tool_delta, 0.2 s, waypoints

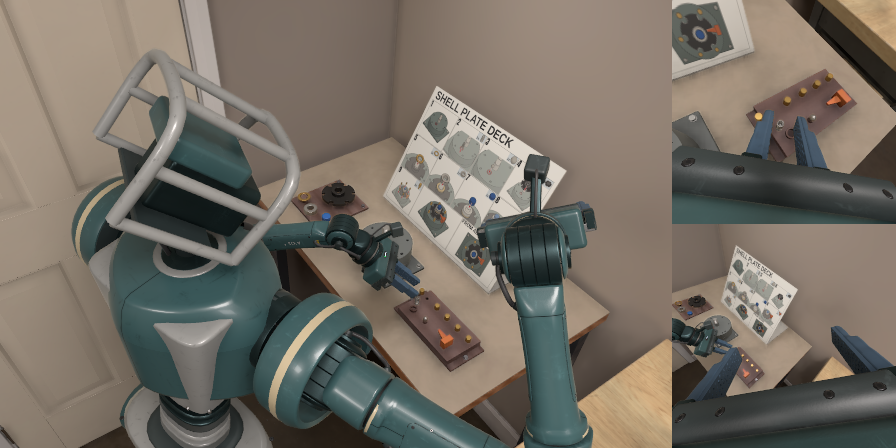R 272 533 581, 33 49 81, 91 -38 -14, 110. L 163 959 827, 74 65 -16, -21 0 -98, 26. Base. Camera 1037, 0 68 73, 100 1 0

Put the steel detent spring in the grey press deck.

R500500500 L489499525 B500501501
